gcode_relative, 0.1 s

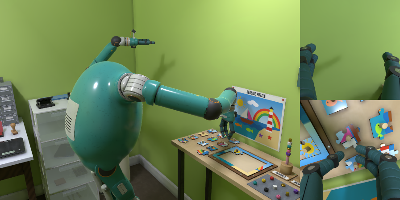R 548 -298 55, 0 0 -100, 29 96 0, 21, tips 0 -20 145, 12 19 147, -12 18 146. L 451 348 534, 96 -27 -7, -27 -96 2, 126, tips 0 75 145, 12 -74 147, -12 -74 147. Base. Camera -451 -1201 650, 48 83 -28, 86 -50 -3

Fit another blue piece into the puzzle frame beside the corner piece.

T1 G91 G1 X7.1 Y22.4 Z-0.1 A0.0 B0.0 C-2.6 S21.1
